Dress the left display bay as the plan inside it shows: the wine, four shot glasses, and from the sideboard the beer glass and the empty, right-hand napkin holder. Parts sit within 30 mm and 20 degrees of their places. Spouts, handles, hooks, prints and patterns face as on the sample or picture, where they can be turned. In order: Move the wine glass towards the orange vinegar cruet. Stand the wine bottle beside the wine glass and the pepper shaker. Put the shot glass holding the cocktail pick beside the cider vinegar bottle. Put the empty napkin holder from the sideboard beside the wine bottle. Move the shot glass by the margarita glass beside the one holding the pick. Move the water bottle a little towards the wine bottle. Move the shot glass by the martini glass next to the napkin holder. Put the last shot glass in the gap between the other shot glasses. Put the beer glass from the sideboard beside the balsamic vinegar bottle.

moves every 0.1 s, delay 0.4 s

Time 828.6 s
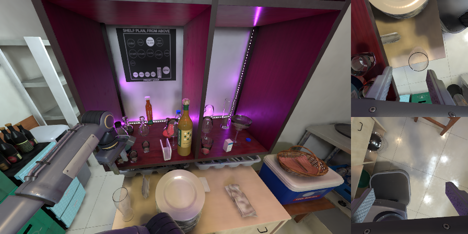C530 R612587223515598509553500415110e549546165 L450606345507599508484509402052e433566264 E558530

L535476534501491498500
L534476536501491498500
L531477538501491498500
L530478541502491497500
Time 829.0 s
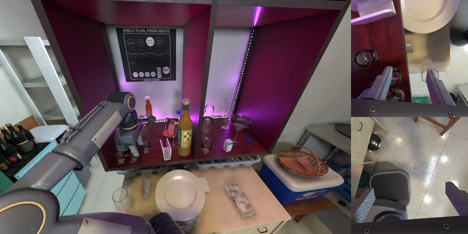C530 R612587222515598509553500415110e548546165 L464596357508599510496510401052e441555278 E558530

L528479543502491496500
L525481545502491496500
L524484548502491495500
L522488549502491494500
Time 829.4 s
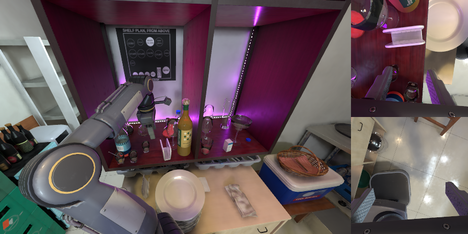C530 R612587222515598509553500415110e548546165 L478586374510599512510511401052e454547293 E558530

L518493548502492493500
L516498547502493492500
L514504547502494490500
L513509545502495489500
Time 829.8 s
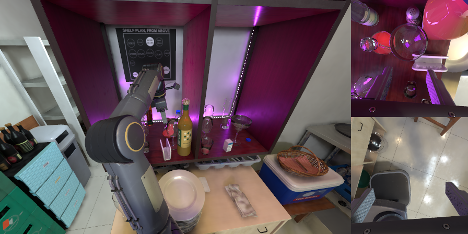C530 R612587222515598509553500415110e548546165 L489579394515598515524511404052e476543310 E558530

L511512537502496490500
L509511528502497492500
L505505514501498495500
L501501503501499498500
